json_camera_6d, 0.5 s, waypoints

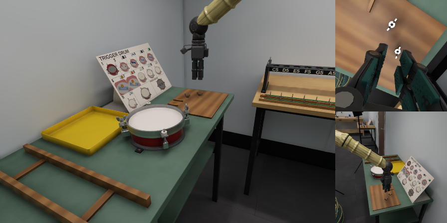R 154 -186 1036, 5 90 43, 28 -43 86, 24. Base. Camera 417, -6 -90 -44
{"arm": {"position": [0.154, -0.186, 1.036], "rotation": [-0.958, -0.080, 0.275, 0.282, -0.429, 0.858], "gripper": 0.024}, "base": [0.000, 0.000, 0.000]}

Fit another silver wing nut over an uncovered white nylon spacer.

{"arm": {"position": [0.174, -0.143, 1.080], "rotation": [-0.957, -0.079, 0.280, 0.286, -0.434, 0.854], "gripper": 0.024}, "base": [0.000, 0.000, 0.000]}
